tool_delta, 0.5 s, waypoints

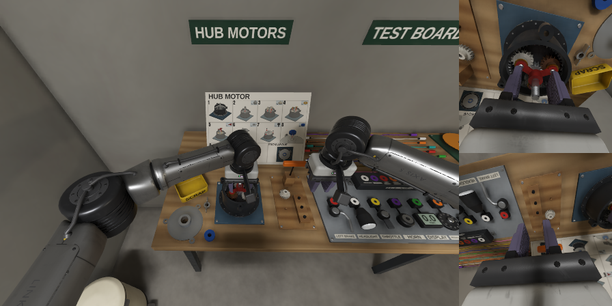R 252 428 292, 0 100 0, -100 0 1, 28. L 34 503 339, 0 100 0, -100 0 1, 46. Base. Head 0 46. Camera 612, 0 72 70, 100 0 0

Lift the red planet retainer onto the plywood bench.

R500500500 L500500500500501500454 B500499500
